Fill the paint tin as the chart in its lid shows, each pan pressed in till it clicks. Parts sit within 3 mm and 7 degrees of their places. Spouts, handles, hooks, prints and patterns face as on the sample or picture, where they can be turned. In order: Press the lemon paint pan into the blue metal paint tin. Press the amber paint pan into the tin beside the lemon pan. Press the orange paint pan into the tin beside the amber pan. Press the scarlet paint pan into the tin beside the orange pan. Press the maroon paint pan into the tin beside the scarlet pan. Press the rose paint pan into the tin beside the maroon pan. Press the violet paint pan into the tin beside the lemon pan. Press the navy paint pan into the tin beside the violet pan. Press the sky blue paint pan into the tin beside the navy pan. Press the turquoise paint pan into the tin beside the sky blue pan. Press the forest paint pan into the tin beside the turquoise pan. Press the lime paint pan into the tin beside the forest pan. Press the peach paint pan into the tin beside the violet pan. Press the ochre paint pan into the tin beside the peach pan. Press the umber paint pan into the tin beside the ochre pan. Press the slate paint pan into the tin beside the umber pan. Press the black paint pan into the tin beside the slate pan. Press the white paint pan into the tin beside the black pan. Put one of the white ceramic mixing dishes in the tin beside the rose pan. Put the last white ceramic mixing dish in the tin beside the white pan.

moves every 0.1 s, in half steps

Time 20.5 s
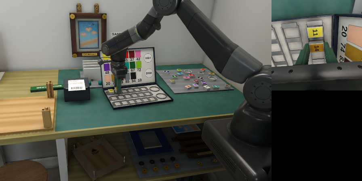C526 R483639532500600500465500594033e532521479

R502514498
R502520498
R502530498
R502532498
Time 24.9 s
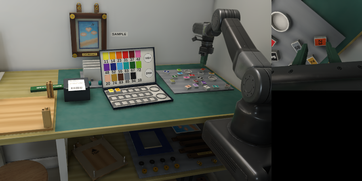C526 R616632618500600499557501582043e603545529

R512512511502504500500
R502502502
R500498500
hold
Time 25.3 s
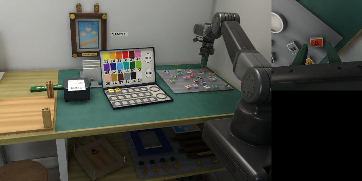C526 R617633619500600500558500582043e604548530

hold
hold
hold
R497498497
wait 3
R498506498
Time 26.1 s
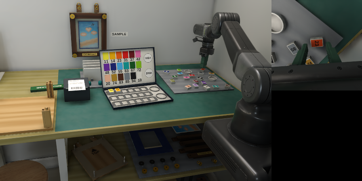C526 R616633619500600500558500582043e604548530

R500514498
R500522498
R500526498
R499520496
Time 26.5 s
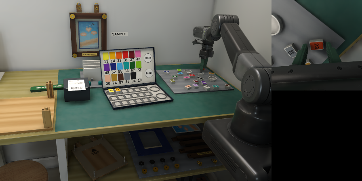C526 R616638619500600500558500582043e604551531

R498510498500500500460
R498502498500500500460
R500500498500500500460
hold
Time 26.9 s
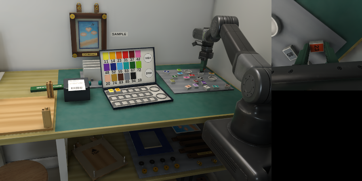C526 R616640619500600500558500582033e604552531

R500500498500500500490
R498500498500500500490
R498498498500500500490
R498494498
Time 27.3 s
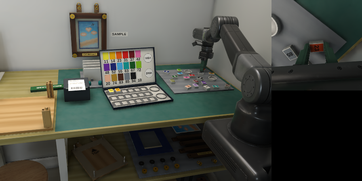C526 R616640619500600500558500582033e604553531

R499486496
R497470493
R492456488
R480454471500494498500
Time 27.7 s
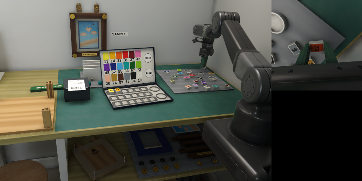C526 R616634618500600500558500582033e603547530

R464464449500488500500
R446478429500484500500
R433490414500480500500
R422496405500478500500
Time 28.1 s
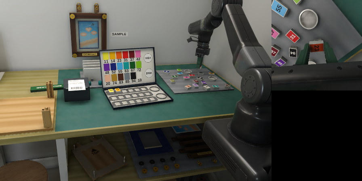C526 R603629601500600501546500589033e597527521

R419498403500478500500
R415498404498478500500
R412498405498478500500
R409498409498476500500
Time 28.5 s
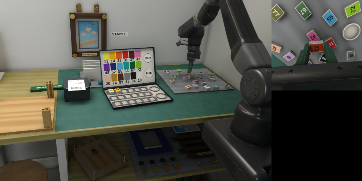C526 R583629580500600500530500595033e587512510

R408498413500476500500
R406500416500478502500
R401500419500478502500
R398498425500476500500
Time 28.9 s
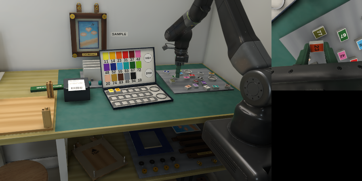C526 R565629564500600500515500599033e575505500

R395498428498476500500
R394498434498478502500
R391498437500478502500
R388498441500478500500
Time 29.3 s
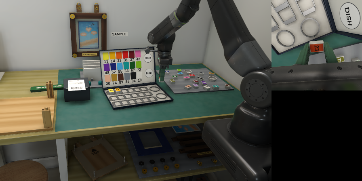C526 R538629548500600500494500600033e563503490

R387500447500476500500
R383504454500476502500
R382508460500478502500
R384514467500478502500
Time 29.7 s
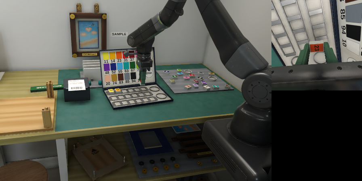C526 R511631539501600500477500597033e549506483

R393518473500480502500
R412518481500484500500
R433516488500488500500
R462510494500492502500
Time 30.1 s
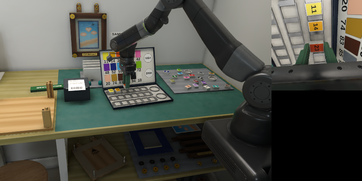C526 R493635535501600500466501594033e538515480

R484502497
R496498499
R500498500
hold
hold
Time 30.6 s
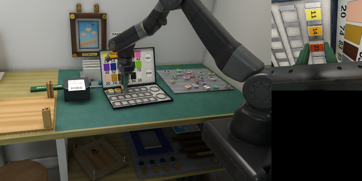C526 R492635535500600500465500594033e537516480

R502498498
hold
R504498499
R506498499
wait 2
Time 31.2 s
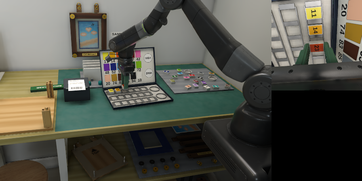C526 R492635535500600500465500594033e537516480

hold
R500504498502498500500
R500510498
R500514498
R500514498
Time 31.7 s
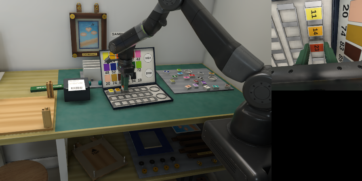C526 R492638535500600500464500593033e536517481

R500512498
R502512498
R502518498
R502522498
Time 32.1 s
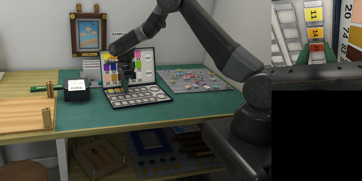C526 R492640535500600501464499593033e535519481

R502532498
R502540498
R502540498498500500500
hold
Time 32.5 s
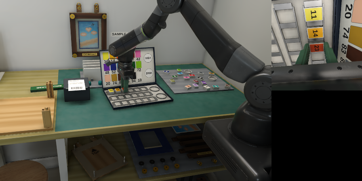C526 R492640535500600501464499593033e535520482

hold
R502520498
R502502498498500500510
R502498498
hold
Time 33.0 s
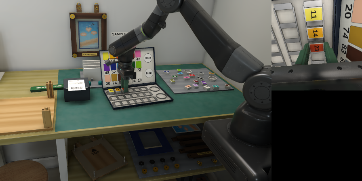C526 R492640535500600500464500593042e535519481

hold
R502496498
R502490498
R502484498
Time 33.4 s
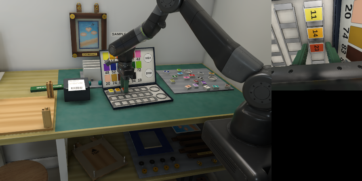C526 R492640535500600500464500593043e535519481

R506470499500502500500
R516456501500506500500
R538454506500516500500
R561464509500526500500
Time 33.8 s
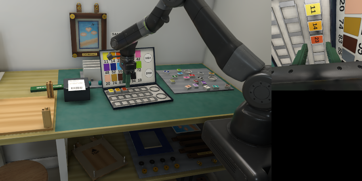C526 R496632536500600500470500595043e540513480

R588478519500538500500
R611490528500548500500
R623498537500556500500
R626500542500558500500
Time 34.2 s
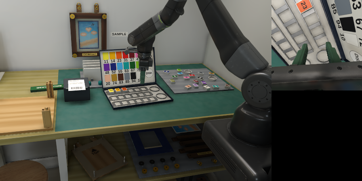C526 R518629542500600500505500600043e551505484

R623498547500558498500
R622498553500558498500
R620498561500558500500
R617498564500558500500
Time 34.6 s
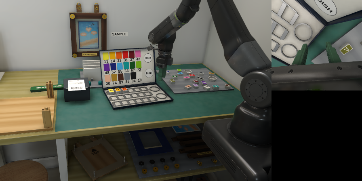C526 R542629552500600500543500590043e565503493

R614498570500556498500
R611500573500556498500
R608502577500558500500
R603504580502558500500
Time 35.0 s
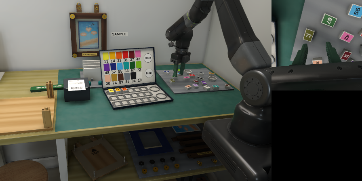C526 R569630570500600500581501559043e578507503

R597508580502556498500
R589512579500552498500
R571512567500542500500
R551510550500530500500
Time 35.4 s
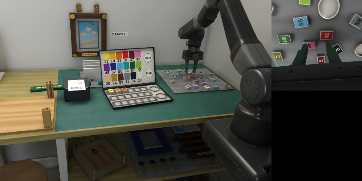C526 R589632587500600500597500523043e589517514

R529506527502518500500
R514502511502508498500
hold
R500498500500500500500
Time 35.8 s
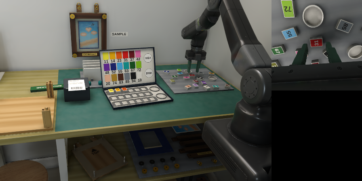C526 R593633591500600500599500515043e591520516

hold
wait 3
R498498498
hold
R498500498
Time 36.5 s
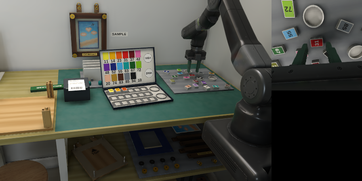C526 R593633591500600500599500515043e591520516

hold
hold
hold
R500506498
R500516498
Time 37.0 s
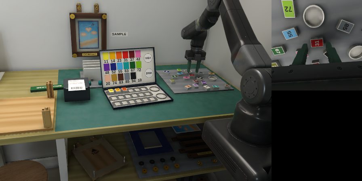C526 R593634591500600500599500515043e591520516

R500522498
R500524498
R500520498
R500512498500500500460
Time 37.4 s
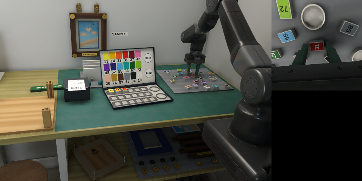C526 R593639591500600500599500515043e590523518

R500504498500500500460
R500500498500500500460
hold
R498498498500500500467
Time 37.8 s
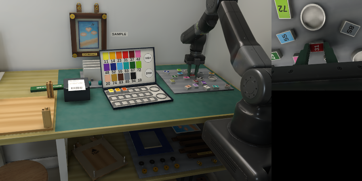C526 R593640591500600500599500515033e590524518

hold
hold
R500494500
R500486498
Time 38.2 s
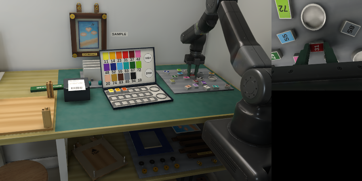C526 R593639591500600500599500515033e590523518

R497470495
R492456490502504500500
R476456478500512500500
R457466464500520500500
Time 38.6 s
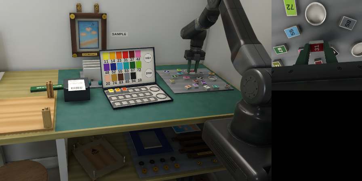C526 R590632589500600500599500511033e589518514

R433480449500530500500
R418490435500538500500
R409496429500540500500
R405498430500542500500
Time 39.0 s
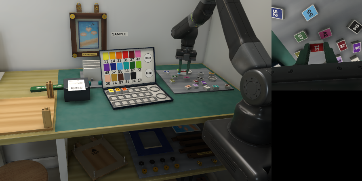C526 R576629578500600500599500488033e580510506

R400500431498544502500
R398500433500546502500
R398498435500546500500
R397498437500544500500
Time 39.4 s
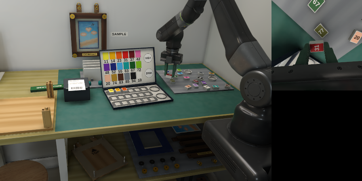C526 R551629562501600500588500452033e568506497

R397498439500544502500
R396500443500544502500
R395504445500544502500
R393508448500544500500
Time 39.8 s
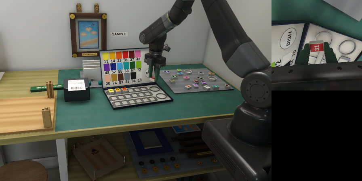C526 R527630549500600500567500426033e556506489

R394512452500544500500
R403518456500540502500
R421518467500532502500
R442516475500524502500
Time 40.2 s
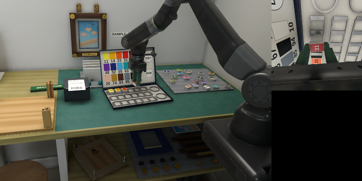C526 R506634540501600500542500409033e544512484

R465510484500516502500
R485504493
R497500497500502500500
hold
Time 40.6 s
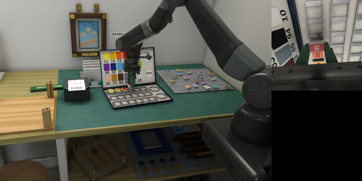C526 R500636538500600500535500406033e541514483

hold
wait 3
R504496501
hold
R504498499
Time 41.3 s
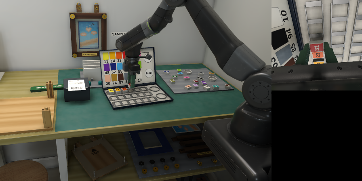C526 R501635538500600500535500406033e541514483

hold
hold
R502504498
R502510498502502500500
R502514498
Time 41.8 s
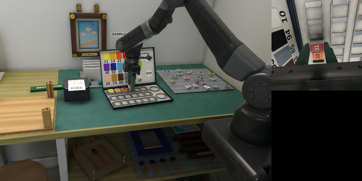C526 R501637538500600500535500406033e541514483

R502514498
R502514498
R502514498
R502516498
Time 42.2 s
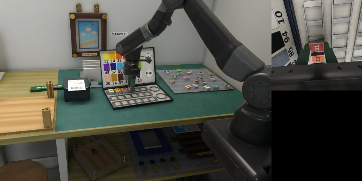C526 R501640538500600500534500406033e539516484

R502520498
R502530498
R502536498
R502538498
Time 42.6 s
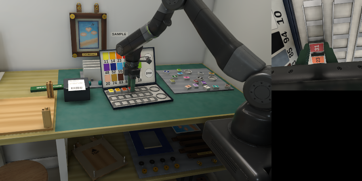C526 R501640538500600500535501406033e539517484

hold
hold
R502518498
R502502498498500500510
